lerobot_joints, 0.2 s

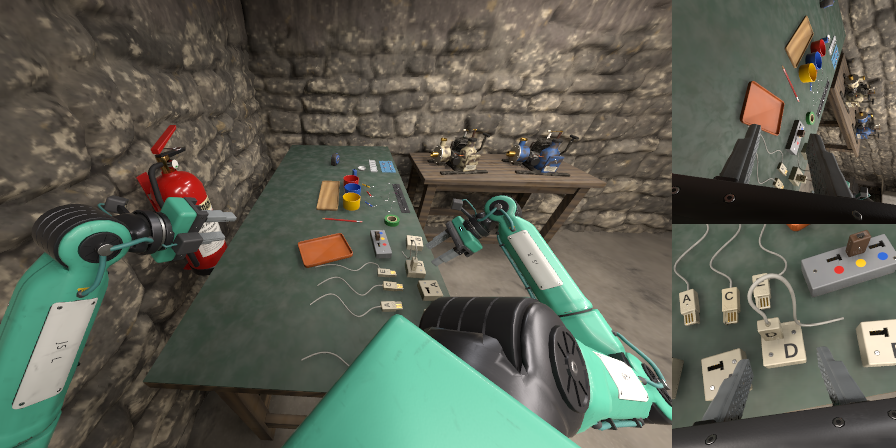R joints -45 38 74 111 -82 98 -60, 243 -625 84, 49 40 -78, 63 -78 -1, 62. L joints 57 2 -43 106 -124 78 67, 551 -167 275, 26 -81 -52, -26 -58 77, 45. Torso joints 584. Camera 114 -65 569, 56 -57 -60, -72 -70 0
{"right_j1.pos": -44.8, "right_j2.pos": 37.8, "right_j3.pos": 74.0, "right_j4.pos": 111.5, "right_j5.pos": -82.0, "right_j6.pos": 97.8, "right_j7.pos": -60.1, "right_grip.pos": 57, "left_j1.pos": 57.1, "left_j2.pos": 2.2, "left_j3.pos": -42.6, "left_j4.pos": 106.5, "left_j5.pos": -124.1, "left_j6.pos": 78.3, "left_j7.pos": 67.3, "left_grip.pos": 41, "t1.pos": 583.7}

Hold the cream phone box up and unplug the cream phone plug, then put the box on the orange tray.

{"right_j1.pos": -43.9, "right_j2.pos": 37.1, "right_j3.pos": 70.9, "right_j4.pos": 112.3, "right_j5.pos": -83.7, "right_j6.pos": 95.7, "right_j7.pos": -59.9, "right_grip.pos": 57, "left_j1.pos": 57.1, "left_j2.pos": 2.2, "left_j3.pos": -42.6, "left_j4.pos": 106.5, "left_j5.pos": -124.1, "left_j6.pos": 78.2, "left_j7.pos": 67.3, "left_grip.pos": 41, "t1.pos": 583.6}
